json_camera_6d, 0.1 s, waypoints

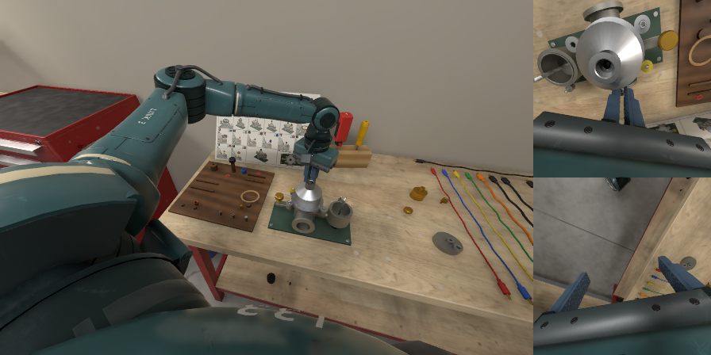R 455 185 141, 0 75 66, -38 -61 70, 110. L 130 9 596, 0 75 66, -75 -44 49, 8. Base. Head 38 42. Camera 1333, 0 -75 -66
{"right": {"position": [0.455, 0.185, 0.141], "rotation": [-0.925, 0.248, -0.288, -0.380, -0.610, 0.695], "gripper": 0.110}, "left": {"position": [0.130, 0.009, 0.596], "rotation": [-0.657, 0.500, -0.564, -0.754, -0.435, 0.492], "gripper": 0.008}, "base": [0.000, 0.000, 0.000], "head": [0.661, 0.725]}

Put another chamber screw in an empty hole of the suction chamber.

{"right": {"position": [0.455, 0.185, 0.141], "rotation": [-0.925, 0.249, -0.288, -0.380, -0.610, 0.695], "gripper": 0.110}, "left": {"position": [0.130, 0.015, 0.602], "rotation": [-0.668, 0.494, -0.556, -0.744, -0.439, 0.504], "gripper": 0.006}, "base": [0.000, 0.000, 0.000], "head": [0.661, 0.725]}
